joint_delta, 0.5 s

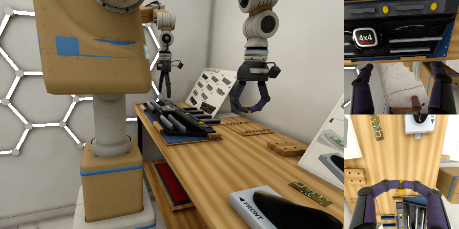R joints 110 19 -116 103 -67 13 -2, 384 -176 179, 1 0 -100, -100 8 -1, 1, tips 0 -11 129, 0 7 130. L joints 112 39 -116 142 -70 1 -81, 255 257 171, 0 0 -100, 0 -100 0, 126, tips 0 75 146, 0 -74 147. Torso joints 615. Base. Camera -7 -637 328, 31 91 -27, 95 -31 3

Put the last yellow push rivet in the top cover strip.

R520486518530489516490499t500504497i500493496 L500500500499500500500500 B500500500
